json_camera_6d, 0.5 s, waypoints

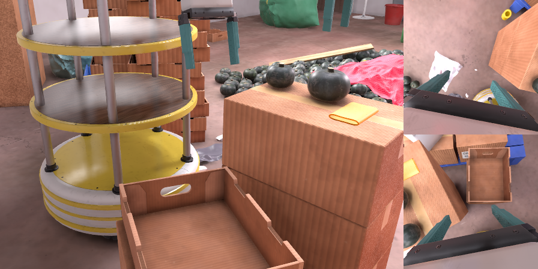R 26 -168 907, 11 98 16, -85 18 -49, 110. L 421 -343 1237, -1 91 42, -69 30 -66, 110. Camera 898, 0 -91 -41
{"right": {"position": [0.026, -0.168, 0.907], "rotation": [0.509, 0.080, -0.857, -0.853, 0.175, -0.491], "gripper": 0.110}, "left": {"position": [0.421, -0.343, 1.237], "rotation": [0.728, 0.289, -0.622, -0.685, 0.299, -0.664], "gripper": 0.110}}

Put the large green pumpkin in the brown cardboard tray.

{"right": {"position": [0.209, -0.192, 0.964], "rotation": [0.320, -0.096, -0.942, -0.935, 0.126, -0.331], "gripper": 0.110}, "left": {"position": [0.421, -0.343, 1.237], "rotation": [0.728, 0.288, -0.622, -0.685, 0.300, -0.663], "gripper": 0.110}}
